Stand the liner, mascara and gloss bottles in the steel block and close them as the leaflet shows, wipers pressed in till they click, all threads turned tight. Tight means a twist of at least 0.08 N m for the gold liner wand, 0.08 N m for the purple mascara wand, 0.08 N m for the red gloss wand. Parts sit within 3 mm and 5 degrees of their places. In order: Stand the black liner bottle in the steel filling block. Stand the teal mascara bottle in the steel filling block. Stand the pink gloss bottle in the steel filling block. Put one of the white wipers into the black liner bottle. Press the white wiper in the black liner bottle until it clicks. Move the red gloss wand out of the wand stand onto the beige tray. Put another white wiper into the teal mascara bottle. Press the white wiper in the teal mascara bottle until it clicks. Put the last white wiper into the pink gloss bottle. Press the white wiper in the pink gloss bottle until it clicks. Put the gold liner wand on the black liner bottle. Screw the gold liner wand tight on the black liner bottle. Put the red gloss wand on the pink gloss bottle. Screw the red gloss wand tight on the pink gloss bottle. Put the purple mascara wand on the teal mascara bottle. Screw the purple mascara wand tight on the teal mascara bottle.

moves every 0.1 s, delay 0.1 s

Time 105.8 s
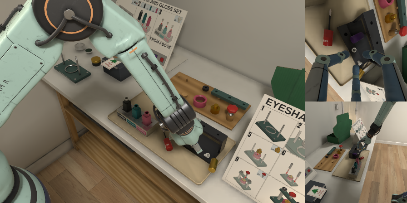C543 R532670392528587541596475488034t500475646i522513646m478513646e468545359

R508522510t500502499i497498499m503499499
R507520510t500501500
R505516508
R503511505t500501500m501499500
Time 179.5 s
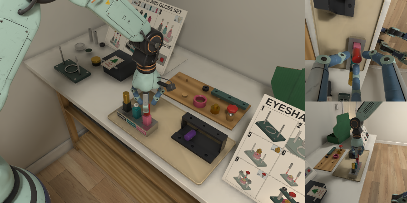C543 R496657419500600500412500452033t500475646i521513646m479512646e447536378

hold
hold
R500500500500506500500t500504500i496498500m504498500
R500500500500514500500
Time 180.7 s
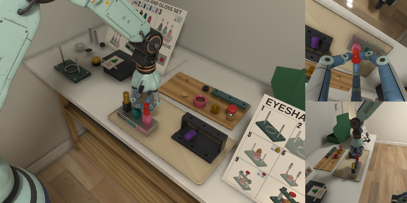C543 R495657419500600500443500582018t500482646i515508646m485509646e447536378

R500500500500554500500m512492493
R500500500500554500500i487495494
R500500500500554500500
R500500500500554500500
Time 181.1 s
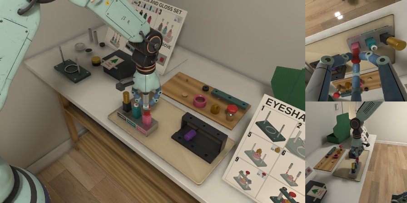C543 R495657419500600500521500598018t500483646i515508646m486509646e447536378

R500500500500554500500
R500500500500554500500
R500500500500555500500
R500500500500554500500
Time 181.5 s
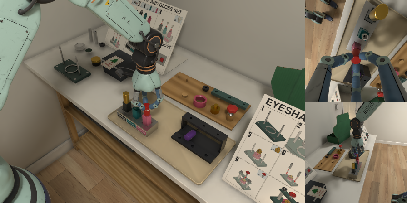C543 R495657419500600499586500551018t500483646i515508646m486509646e447536378

R500500499500555500500
R500500499500555500500
R500500500500554500500
R500500500500554500500
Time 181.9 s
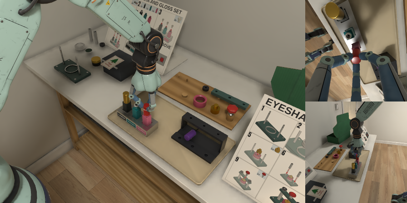C543 R495658419500600499596500472018t500483646i515508646m486509646e448536378

R500500500500555500500
R500500500500554499500
R500500500500555499500m511491493
R499500500500555500500
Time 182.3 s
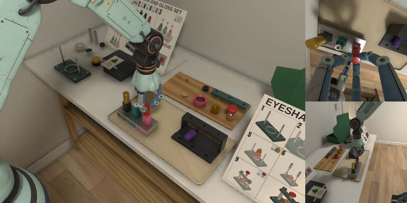C543 R495658419500600500544500410018t500483646i515508646m485509646e447536378

R500500500500554500500
R500500500500553500500
R500500500500555500500
R500500500500550500500
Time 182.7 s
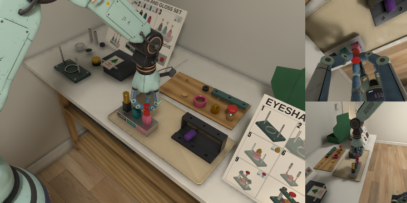C543 R495658419500600500464500407018t500483646i514508646m485509646e448536378

R500500500500531500500
R500500500500512500500
hold
hold
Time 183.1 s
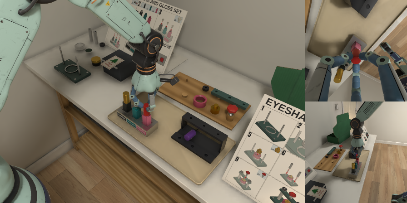C543 R495658419500600500439500421018t500483646i514508646m485508646e448536378

R500500500499497500500t500507497i490497495m509493495
R500500500499492500500t500502499i497499499m503498499
R500500500500475500500t500499500i501500500m499501500
R500500500501456500500t500497500i502501500m498501500
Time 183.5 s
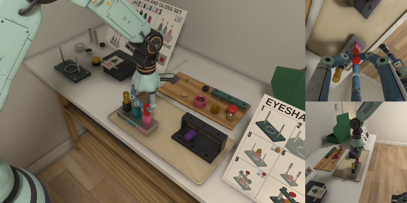C543 R495658419500600500455500410020t500482646i515509646m484509646e448536378

R500500500500449500500t500498500
R500500500500448500500
R500500500500447500500i502500500
R500500499500446500500
